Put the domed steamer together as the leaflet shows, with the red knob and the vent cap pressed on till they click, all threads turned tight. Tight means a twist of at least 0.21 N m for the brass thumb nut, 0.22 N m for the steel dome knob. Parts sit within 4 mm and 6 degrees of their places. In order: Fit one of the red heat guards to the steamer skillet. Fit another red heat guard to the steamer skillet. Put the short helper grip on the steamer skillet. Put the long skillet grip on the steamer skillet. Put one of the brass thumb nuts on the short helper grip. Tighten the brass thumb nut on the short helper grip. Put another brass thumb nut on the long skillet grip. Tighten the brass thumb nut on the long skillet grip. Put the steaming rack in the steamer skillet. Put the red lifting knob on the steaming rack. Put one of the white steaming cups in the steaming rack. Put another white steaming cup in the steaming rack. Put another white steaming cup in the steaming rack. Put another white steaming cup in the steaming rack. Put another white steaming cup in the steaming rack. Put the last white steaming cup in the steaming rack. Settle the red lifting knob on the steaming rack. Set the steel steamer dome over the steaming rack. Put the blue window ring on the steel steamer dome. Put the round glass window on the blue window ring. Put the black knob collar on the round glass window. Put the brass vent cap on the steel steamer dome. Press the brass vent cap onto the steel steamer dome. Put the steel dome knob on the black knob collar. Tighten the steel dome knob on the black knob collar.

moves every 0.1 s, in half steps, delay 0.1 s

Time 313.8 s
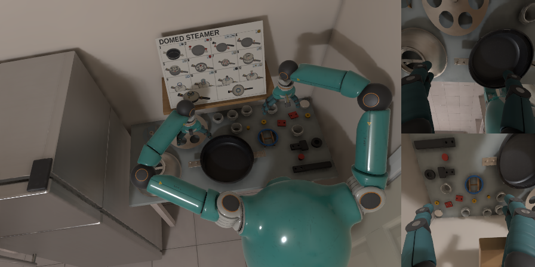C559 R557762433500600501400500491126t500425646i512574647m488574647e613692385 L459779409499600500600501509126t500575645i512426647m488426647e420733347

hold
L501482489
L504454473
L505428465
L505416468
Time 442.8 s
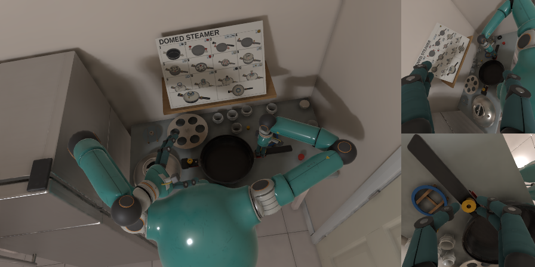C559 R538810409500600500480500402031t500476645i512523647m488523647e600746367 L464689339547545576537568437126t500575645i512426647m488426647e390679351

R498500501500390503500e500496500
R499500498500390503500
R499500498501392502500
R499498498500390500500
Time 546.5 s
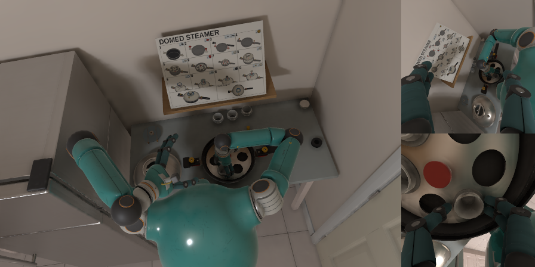C559 R489821390495600493559498420063t500459645i512538647m488538647e565775400 L464689339547545576537568437126t500575645i512426647m488426647e390679350

Rt500501500
R500496500
R500488503500502500500
R503454510500514503500
R507424525498528507500
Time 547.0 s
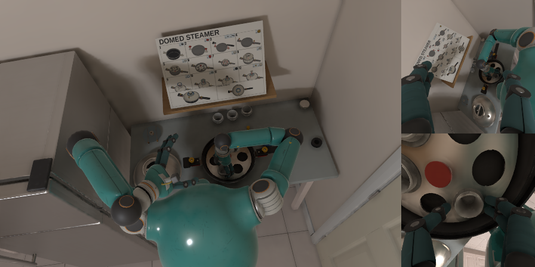C559 R489816391493600493556498417062t500459645i512539647m488539647e566772401 L464689339547545576537568437126t500575645i512426647m488426647e390679350

R518434560499546511500
R528462596497562515500
R536484615498570517500
R535496618503572516500
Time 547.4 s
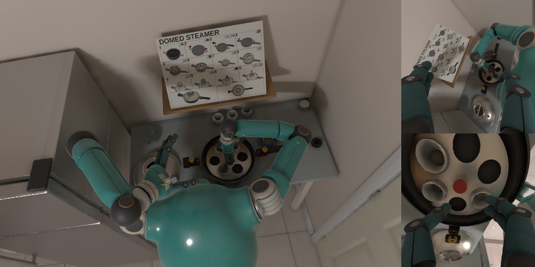C559 R493806406482598496523500403062t500459645i512539647m488539647e577766395 L464689339547545576537568437126t500575645i512426647m488426647e390679350

R533502617505572516500
R531502616511570517500
R532504607521566517500
R531504603532564518500
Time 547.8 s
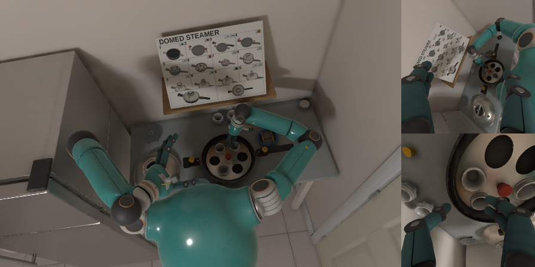C559 R501806435471594518464507407062t500459645i512539647m488539647e583767390 L464689339547545576537568437126t500575645i512426647m488426647e390678350

R524512601536562520500
R516522603535562521500
R503538606522566518500
R493548603505566516500
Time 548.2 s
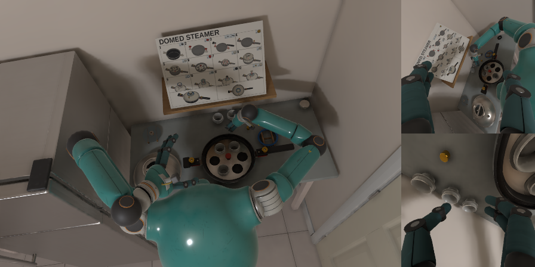C559 R506809456474583549428516433062t500459645i512539647m488539647e582774389 L464689339547545576537568437126t500575645i512426647m488426647e390678350

R486546585489556509500
R488536561478542502500
R489518532484522500500
hold
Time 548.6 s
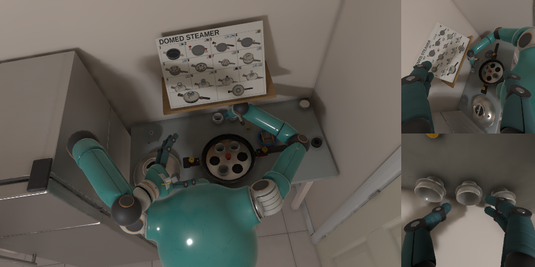C559 R504818473488587548407506464062t500459645i512539647m488539647e568779397 L464689339547545576537568437126t500575645i512426647m488426647e390678350

hold
R499500498
R498502501497500500500
R500512503483500498500
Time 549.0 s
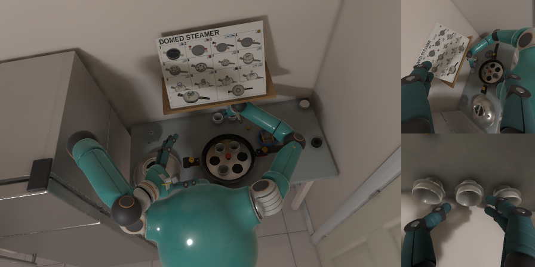C559 R504818473488588547407506464062t500459645i512539647m488539647e568779398 L464689339547545576537568437126t500575645i512426647m488426647e390678350

R499520506468500495500
R501522507461500496500
R498516504463500496500
R498510501476500496500
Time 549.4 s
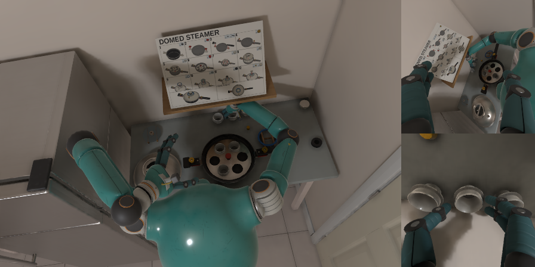C559 R505822474490596526407500463062t500459645i512539647m488539647e558776404 L464689339547545576537568437126t500575645i512426647m488426647e390678350

hold
R502500499
hold
hold
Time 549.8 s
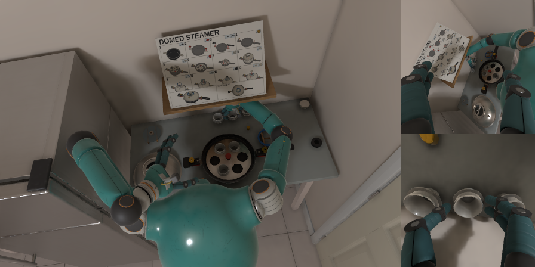C559 R504823474491598519407499463062t500459645i512539647m488539647e556776405 L464689339547545576537568437126t500575645i512426647m488426647e390678350

hold
Rt500505500i500495500m500495500
hold
Rt500505500i500495500m500495500
Rt500505500i500495500m500495500
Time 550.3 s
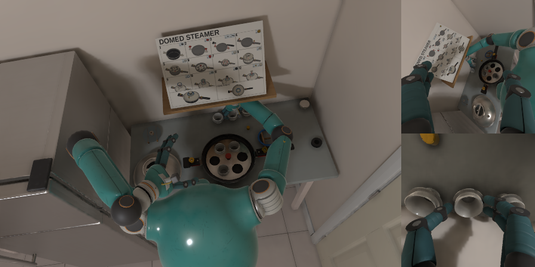C559 R504823474491598519407499463054t500464645i512535647m488535647e556776405 L464689339547545576537568437126t500575645i512426647m488426647e390678350

Rt500505500i500495500m500495500
Rt500505500i500495500m500495500
Rt500505500i500495500m500495500
Rt500499500i500495500m500499500
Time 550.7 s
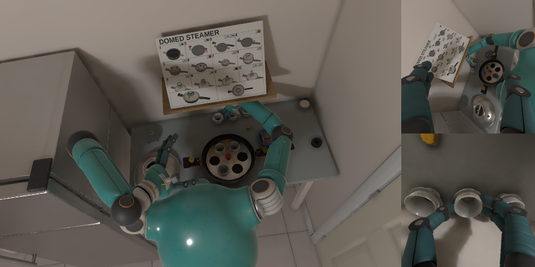C559 R504823474491598519407499463047t500467646i512530647m488531647e556776405 L464689339547545576537568437126t500575645i512426647m488426647e390678350

Rt500501500i500499500
Rt500506499i500496499m500496499
Rt500511498i500494499m500493499
Rt500513497i500492498m500491498
Rt500511497m500491498
Rt500511498i500490498m500490498
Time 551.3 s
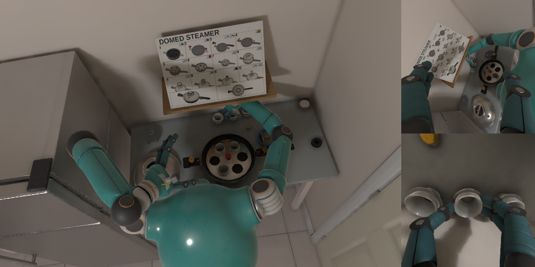C559 R504823474491598519407499463045t500469645i512530647m488531647e556776405 L464689339547545576537568437126t500575645i512426647m488426647e390679350

hold
hold
R500490497518500503500
R502478493538500506500
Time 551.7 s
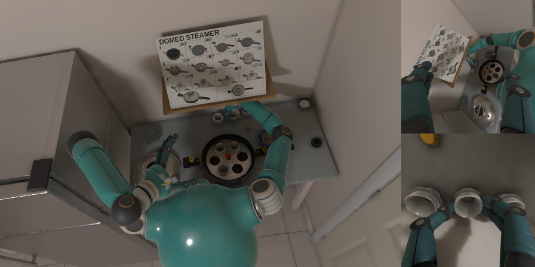C559 R504822474491597524407500463044t500469645i512530647m488530647e558776403 L464689339547545576537568437126t500575645i512426647m488426647e390679350

R505468481552494504500
R505460465555484502500
R506444444545464492500
R506432428532444482500e577456456
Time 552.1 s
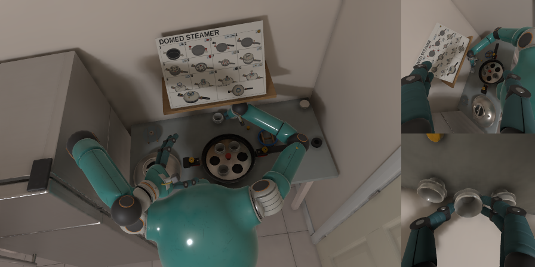C559 R506810465484580558416519449044t500469645i512530647m488530647e576777393 L464689339547545576537568437126t500575645i512426647m488426647e390679350

R508430417510434474500e562434468
R507440407492432468500e542428479
R503454408476434470500
R501472412466440473500
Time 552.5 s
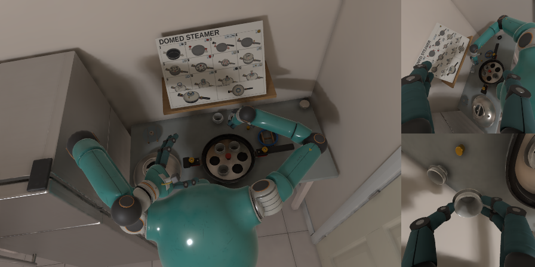C559 R507800445477588541455528415044t500469645i512530647m488530647e586763388 L464689339547544576537568437126t500575645i512426647m488426647e390678350

R499486416460442478500
R499494416457442481500
R497496413459438487500
R496496406464434490500
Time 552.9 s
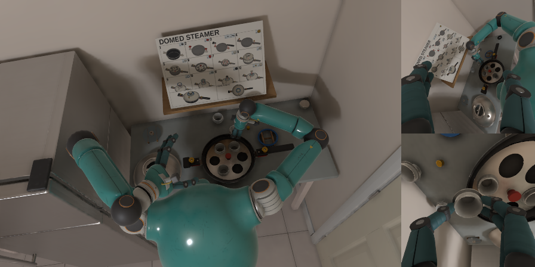C559 R507799425479598504500504400044t500469646i512530647m488530647e584759390 L464689339547545576537568437126t500575645i512426647m488426647e390678350

R496496393479428493500
R497500384492424496500
R500510382497420500500
R499524393497424500500
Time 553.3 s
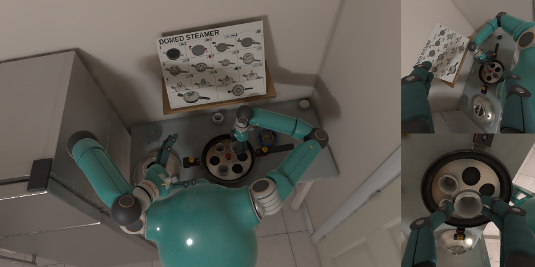C559 R506800403485598490548498412044t500469646i512530647m488530647e585759389 L464689339547545576537568437126t500575645i512426647m488426647e390678350

R498546427497432500500
R498560468497446500500
R498544491498470501500
R499514498
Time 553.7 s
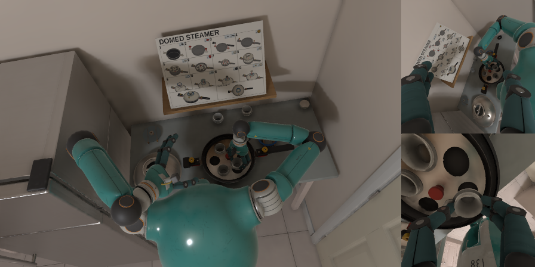C559 R506810393490598484578497438044t500469646i512530647m488530647e584766389 L464689339547545576537568437126t500575645i512426647m488426647e390679350

R500500500500500500500
hold
R500500500i500492498m500492498
R502506499502500499500t500509498i500493499m500493499
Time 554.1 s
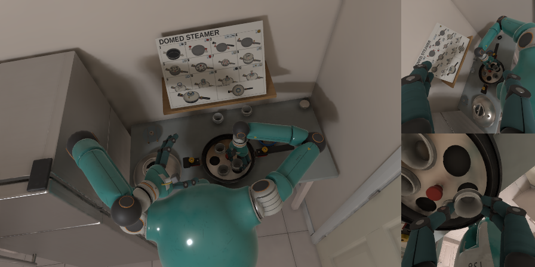C559 R506810393491598484578497438044t500469645i512530647m488530647e584766389 L464689339547545576537568437126t500575645i512426647m488426647e390678350

R503512497506500498500t500508498i500494499m500494499
R500522497t500507499
R500530500t500506499i500495499m500494499
R500532500m500495499
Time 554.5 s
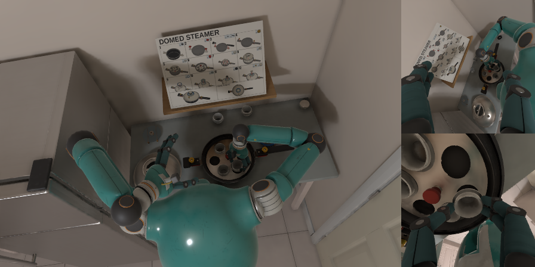C559 R506815392492599486578498438045t500468646i512530647m488530647e584768388 L464689339547545576537568437126t500575645i512426647m488426647e390678350

R500530500t500506499i500496499
R500526500
R500518500t500505499
R500510500
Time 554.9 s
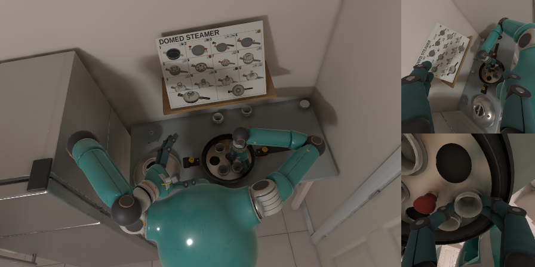C559 R506820392492599486578498438045t500468646i512530647m488530647e584771387 L464689339547545576537568437126t500575645i512426647m488426647e390678350

Rm500496499
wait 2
Rt500503500i500498500m500498500
Rt500499500i500499500m500499500
Rt500498500i500502500m500501500
Rt500497500i500503500m500503500
Rt500496500i500505500m500504500
Rt500495500i500505500m500505500
hold
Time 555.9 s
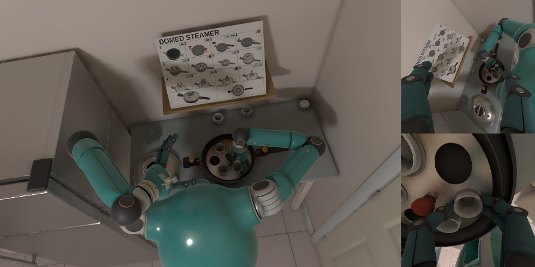C559 R506821392492599486578498438055t500463646i512535647m488535647e584772387 L464689339547545576537568437126t500575645i512426647m488426647e390678350

Rt500496500
hold
Ri500502500
R500498500
R500496500
R500482500
R500462500t500501500
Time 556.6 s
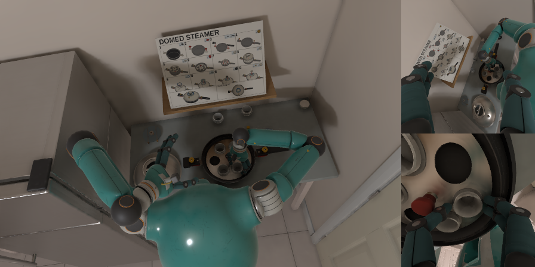C559 R506820392492599486578498438059t500460646i512537646m488536647e584771388 L464689339547545576537568437126t500575645i512426647m488426647e390678350

R500462500t500502500
R500482500
hold
hold
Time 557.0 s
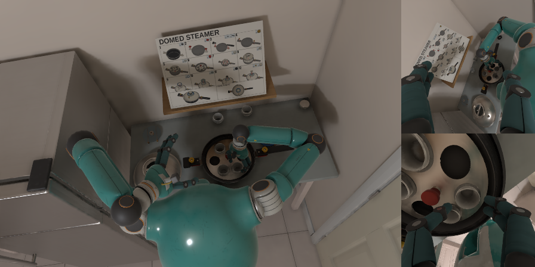C559 R506814392492599486578498438058t500462646i512537646m488536647e584768388 L464689339547545576537568437126t500575645i512426647m488426647e390678350

R495466519498524504500t500498500i500502500m500503500
R487438541498550510500
R477452570499562511500
R467480596500566513500
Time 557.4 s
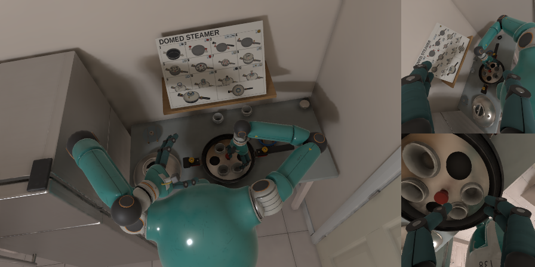C559 R503805401482598489556501417061t500460646i512539646m488539647e585764389 L464689339547544576537569437126t500575645i512426647m488426647e390678350

R463498607500568513500
R462504610503568513500
R463504604511566514500
R465504600520564515500
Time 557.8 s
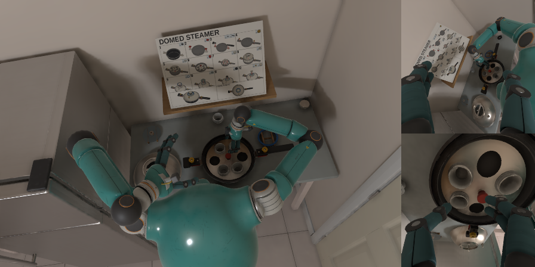C559 R496805422471596501514505401062t500460646i512539646m488539647e579767393 L464689339547545576537568437126t500575645i512426647m488426647e390678350

R467506596527562514500
R467510590531560516500
R470518591533558519500
R473530591529560520500
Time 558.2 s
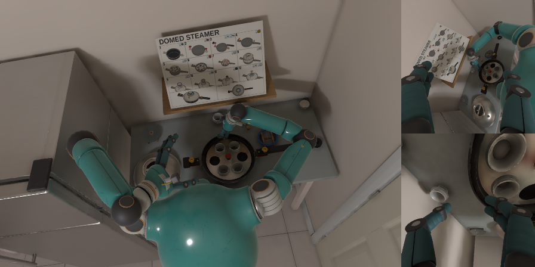C559 R489806444467588534467522408062t500460646i512539646m488539647e575772395 L464689339547545576537568437126t500575645i512426647m488426647e390678350

R477544596514564517500e449544520
R481552595498564514500
R486544578484552505500
R490532554476538502500
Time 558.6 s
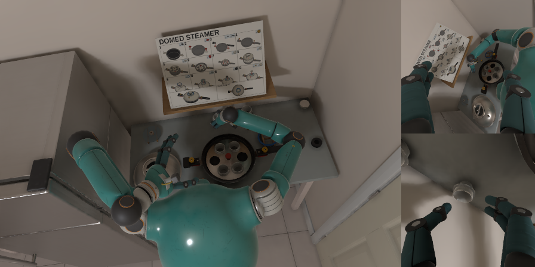C559 R485815465477583551427521435062t500460646i512539646m488539647e561780401 L464689339547545576537568437126t500575645i512426647m488426647e390679350

R494516525483520501500
R499506506494506499500
hold
hold
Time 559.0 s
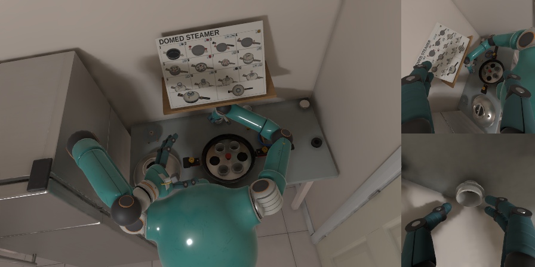C559 R484818470483588545419514443062t500460646i512539646m488539647e556780403 L464689339547545576537568437126t500575645i512426647m488426647e390678350

R500512503483500498500
R501522504465500495500
R498520504459498494500
R498516504462498494500
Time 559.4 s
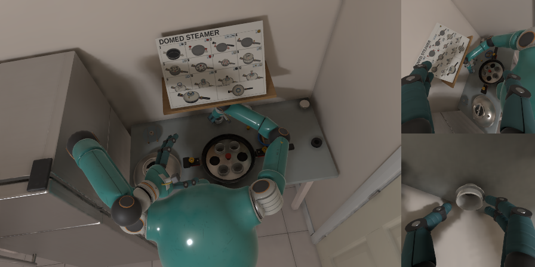C559 R485821470485594530419506441062t500460646i512539646m488539647e549777406 L464689339547545576537568437126t500575645i512426647m488426647e390679350

R498510501478500498500
hold
hold
R503500500500500500500
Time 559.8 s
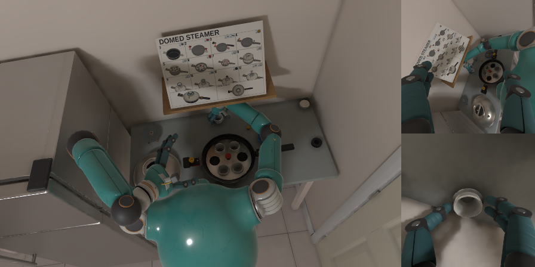C559 R484823470487598516420499440062t500460646i512539646m488539647e544776408 L464689339547545576537568437126t500575645i512426647m488426647e390679350

hold
Rt500504500i500496500m500496500
Rt500505500i500495500m500495500
Rt500505500
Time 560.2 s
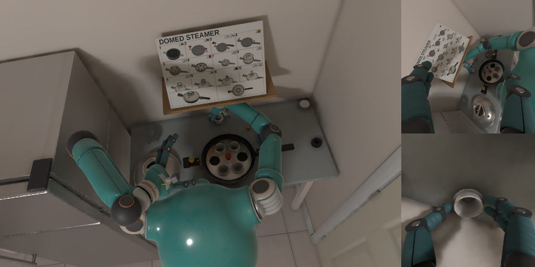C559 R484823470487598516420499440059t500461646i512537646m488538647e544776408 L464689339547545576537568437126t500575645i512426647m488426647e390679350

Rt500505500i500495500m500495500
Rt500505500i500495500m500495500
Rt500505500i500495500m500494500
Rt500506500i500495500m500494500
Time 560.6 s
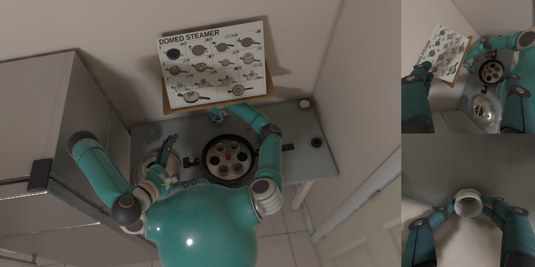C559 R484823470487598516420499440047t500467646i512531647m488532647e544776408 L464689339547545576537568437126t500575645i512426647m488426647e390679350

Rt500500499i500495500m500499500
Rt500501499i500499500m500499499
R500500500t500506499i500497500m500495499
Rt500511498i500495499m500492498
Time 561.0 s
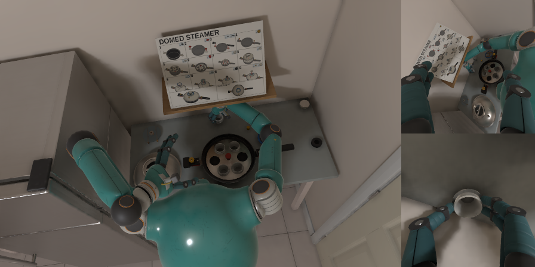C559 R484823470487598516420499440047t500467645i512530647m488531647e544776408 L464689339547545576537568437126t500575645i512426647m488426647e390679350

Rt500514497i500492498m500490498
hold
Rt500512497i500491498
hold
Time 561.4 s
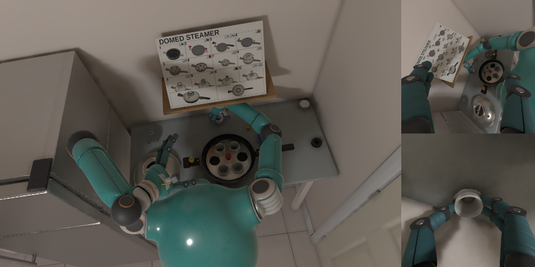C559 R484823470487598516420499440044t500469645i512531647m488531647e544776408 L464689339547545576537568437126t500575645i512426647m488426647e390679350

hold
R500490500517500502500
R500480497537500504500
R503476495548500505500
R502472493555500507500
